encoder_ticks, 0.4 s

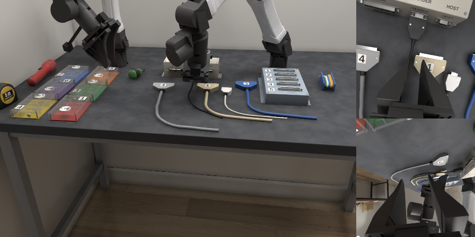R joints -1 2 107 68 50 -85, 347 -232 113, 5 64 -77, -100 9 1, 46. L joints 40 37 80 80 72 39, 257 29 53, -41 -6 -91, -3 100 -6, 23. Camera 1288 142 447, -87 -15 -47, -16 99 -2
2032,2066,3270,2827,2619,1079,46,2505,2465,2959,2958,2863,2489,23

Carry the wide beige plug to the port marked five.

2032,2066,3270,2827,2619,1079,46,2403,2436,2991,2909,2825,2365,26
